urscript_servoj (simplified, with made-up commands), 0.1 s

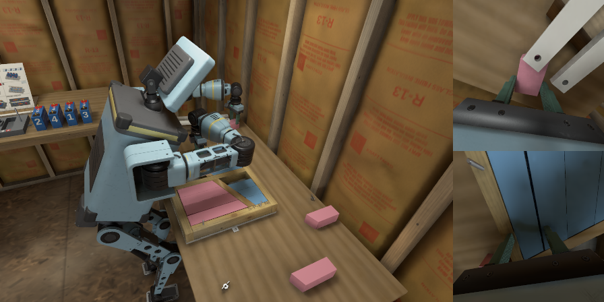R joints 114 1 -88 111 87 -93 -69, 320 72 62, 1 0 -100, -1 -100 0, 62. L joints 111 35 -81 57 83 -92 34, 650 338 45, 0 0 -100, -22 98 0, 49. Torso joints 401. Base. Camera -6 -926 843, 35 73 -59, 91 -41 4
right: servoj([1.9879, 0.0139, -1.5352, 1.9440, 1.5206, -1.6227, -1.2081])
right: rq_move(111)
left: servoj([1.9409, 0.6190, -1.4194, 0.9934, 1.4494, -1.5983, 0.5869])
left: rq_move(142)
set_torso([0.401])
set_base([0.000, 0.000, 0.0000])

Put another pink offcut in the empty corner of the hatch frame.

right: servoj([1.9954, 0.0111, -1.5253, 1.9431, 1.5303, -1.6300, -1.2058])
right: rq_move(110)
left: servoj([1.9497, 0.6036, -1.4176, 0.9645, 1.4492, -1.6051, 0.5734])
left: rq_move(148)
set_base([0.000, 0.000, 0.0002])
